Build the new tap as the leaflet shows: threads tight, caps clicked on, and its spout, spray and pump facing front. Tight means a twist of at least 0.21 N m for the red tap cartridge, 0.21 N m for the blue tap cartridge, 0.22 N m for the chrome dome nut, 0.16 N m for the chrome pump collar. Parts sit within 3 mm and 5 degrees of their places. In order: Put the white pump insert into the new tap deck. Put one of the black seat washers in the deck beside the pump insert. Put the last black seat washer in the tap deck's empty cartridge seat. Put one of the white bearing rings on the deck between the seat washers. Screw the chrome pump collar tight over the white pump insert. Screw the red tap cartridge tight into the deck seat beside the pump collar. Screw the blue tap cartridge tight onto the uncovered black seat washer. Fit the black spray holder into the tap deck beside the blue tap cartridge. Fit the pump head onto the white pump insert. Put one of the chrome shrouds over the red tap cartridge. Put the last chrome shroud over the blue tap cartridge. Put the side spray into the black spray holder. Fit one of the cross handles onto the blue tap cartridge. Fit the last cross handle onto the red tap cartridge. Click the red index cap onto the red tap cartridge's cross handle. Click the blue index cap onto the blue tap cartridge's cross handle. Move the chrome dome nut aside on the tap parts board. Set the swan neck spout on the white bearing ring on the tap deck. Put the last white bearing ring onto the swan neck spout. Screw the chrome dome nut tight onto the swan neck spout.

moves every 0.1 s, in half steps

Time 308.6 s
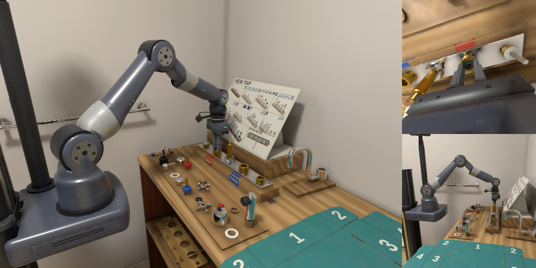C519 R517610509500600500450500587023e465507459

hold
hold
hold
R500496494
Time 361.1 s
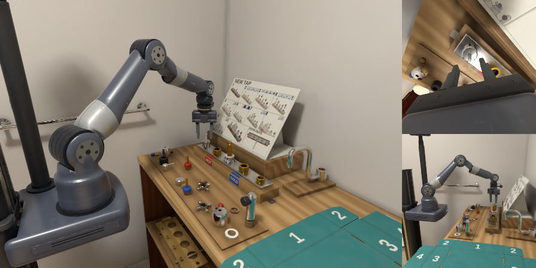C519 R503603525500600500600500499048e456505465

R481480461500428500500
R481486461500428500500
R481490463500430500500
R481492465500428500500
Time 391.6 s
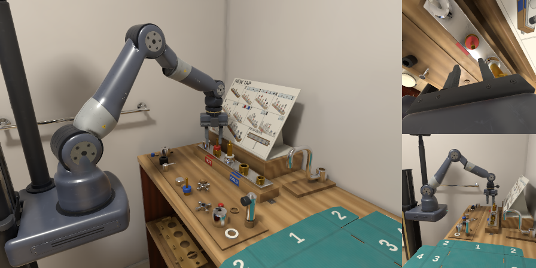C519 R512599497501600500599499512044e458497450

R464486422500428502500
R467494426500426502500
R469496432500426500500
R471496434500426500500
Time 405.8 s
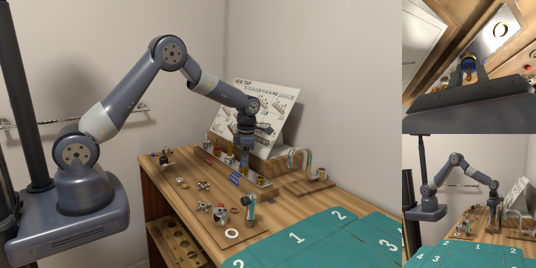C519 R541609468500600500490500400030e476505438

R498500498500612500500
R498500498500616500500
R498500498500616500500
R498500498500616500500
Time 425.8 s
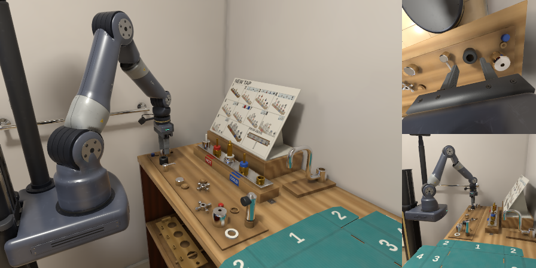C519 R458612505500600500451500587052e434488454

R494528500
hold
hold
hold
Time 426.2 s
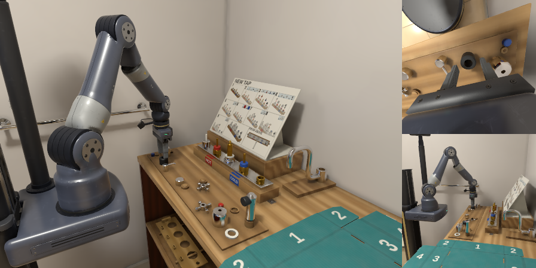C519 R457615505500600501450499587052e435490457

hold
hold
R502498498
hold
R502500498
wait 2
R500516496
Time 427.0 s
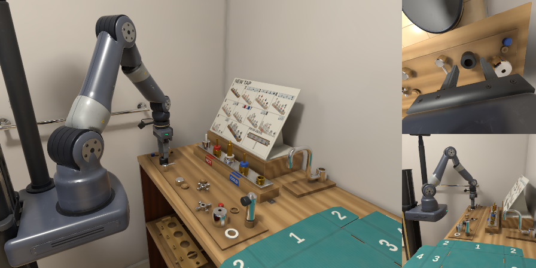C519 R457616505500600501450499587052e435490457

R500534496
R500532498
R500522498
R500510498
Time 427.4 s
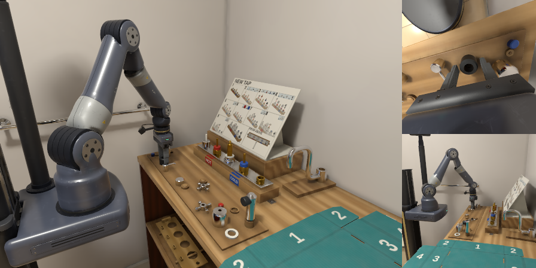C519 R457622505500600501450499587052e437493461

hold
hold
R500498498500500500460
R500498498500500500460
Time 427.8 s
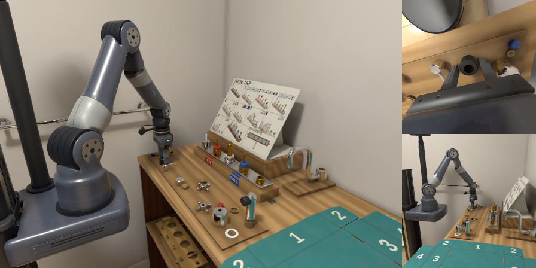C519 R457622505500600501450500587046e437493461

R500498498500500500460
R500498498500500500462
R502494498
R508476493
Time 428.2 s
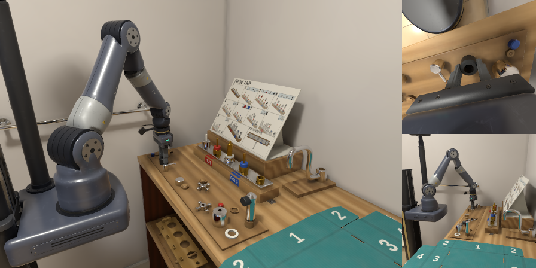C519 R457622505500600500450500587037e437493461

R519456487
R544450471
R569456457
R583466450
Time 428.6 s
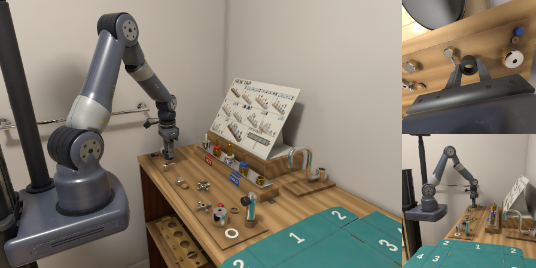C519 R464614500500600501450499587037e439488452

R586474448
R588482445
R588484445
R588486447
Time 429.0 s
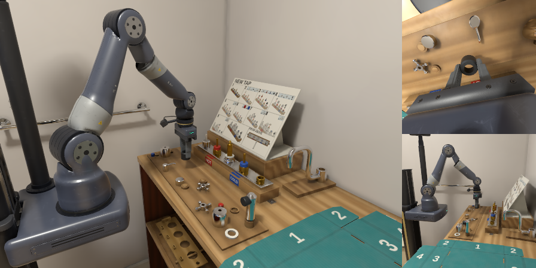C519 R486608488500600501450499587037e446488445

R586486446
R586486446
R588486445
R588486447
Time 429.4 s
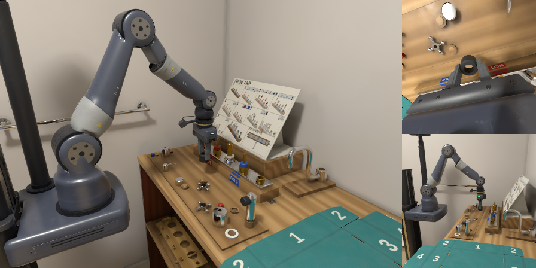C519 R503606477500600501450499587037e454489439

R588484447
R586486448
R586486446
R586486446
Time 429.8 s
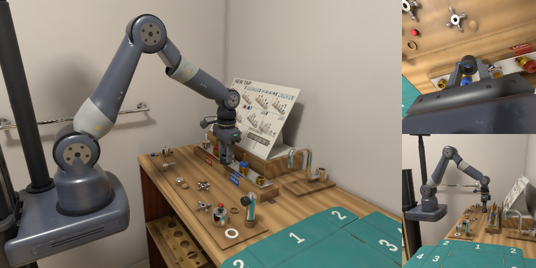C519 R525602464500600501450499587037e464493434

R586486448
R586492448
R583498450
R573508455
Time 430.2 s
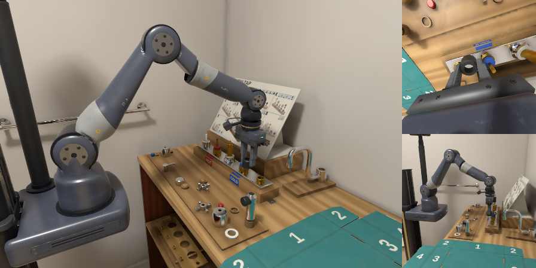C519 R542601454500600501450499587037e474500430

R558518466
R535526479
R513528491
R502518496
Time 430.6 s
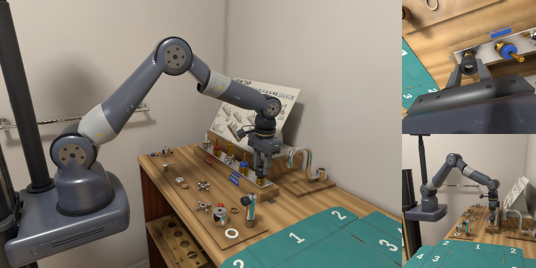C519 R553606447500600500450500587037e481507428

hold
hold
R498498500
hold
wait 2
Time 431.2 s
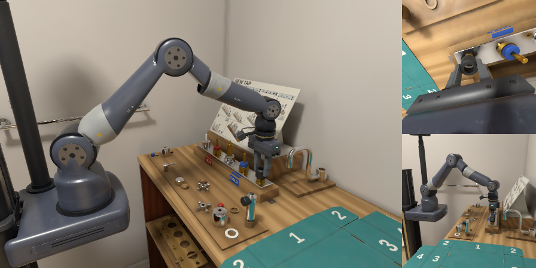C519 R553607447500600500450500587037e481507428

R496498500
hold
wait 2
R498500498
R498502498
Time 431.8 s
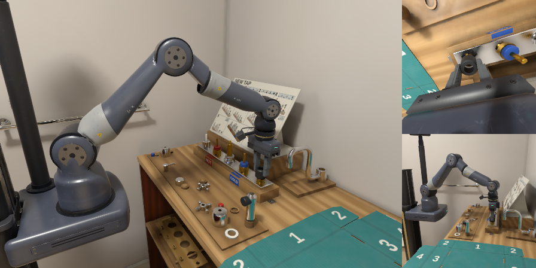C519 R553607447500600500450500587037e481507428

R500504498
R500506500
R498508500
R498508500
